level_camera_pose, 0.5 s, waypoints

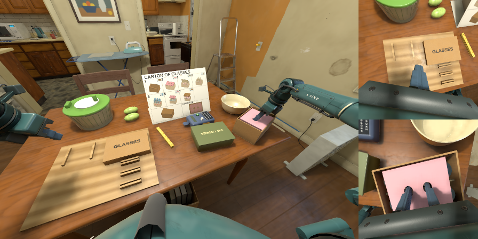R 428 413 507, -16 97 20, 77 -1 64, 33. L -400 291 262, 2 91 42, 100 0 -5, 0. Base. Head -9 40. Camera 1273, 0 64 77, 100 0 0
R607603377484597520577499564033 L400573316502591542600500495000 B500500500 E500500

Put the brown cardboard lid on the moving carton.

R600596374485597520577499564036 L401583320503591541600494506000
